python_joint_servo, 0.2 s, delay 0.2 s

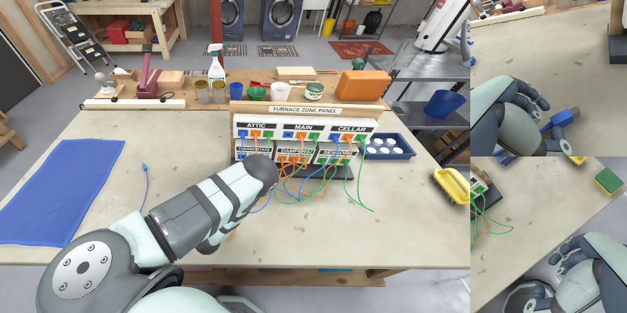R joints 152 55 37 83 74 -49 -8, 464 -333 347, -20 80 -57, 58 -37 -72, 20, tips 14 17 90, 14 62 92, 5 37 62, -8 34 56. L joints 87 -18 -7 133 74 59 161, 374 306 19, 52 -21 -83, -38 -92 0, 14, tips 14 -20 90, 14 -57 91, 5 -37 62, -8 -33 55. Torso joints 828. Base. Head 31 49. Camera 121 38 678, 56 34 -75, 52 -86 0
right.servo_j([2.654, 0.960, 0.648, 1.456, 1.289, -0.864, -0.135])
right.gripper.move(0.020)
right.move_thumb(0.014, 0.017, 0.090)
right.move_index(0.014, 0.062, 0.092)
right.move_middle(0.005, 0.037, 0.062)
right.move_ring(-0.008, 0.034, 0.056)
left.servo_j([1.526, -0.310, -0.124, 2.327, 1.286, 1.034, 2.814])
left.gripper.move(0.014)
left.move_thumb(0.014, -0.020, 0.090)
left.move_index(0.014, -0.057, 0.091)
left.move_middle(0.005, -0.037, 0.062)
left.move_ring(-0.008, -0.033, 0.055)
torso.move(0.828)
base.move(0.000, 0.000, 0.000)
head.move(0.543, 0.852)

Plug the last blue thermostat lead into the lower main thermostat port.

right.move_index(0.014, 0.061, 0.092)
right.move_middle(0.005, 0.037, 0.061)
left.servo_j([1.549, -0.221, -0.075, 2.282, 1.262, 1.051, 2.692])
left.gripper.move(0.016)
left.move_thumb(0.014, -0.019, 0.091)
left.move_index(0.014, -0.059, 0.091)
left.move_ring(-0.008, -0.034, 0.056)
head.move(0.541, 0.852)
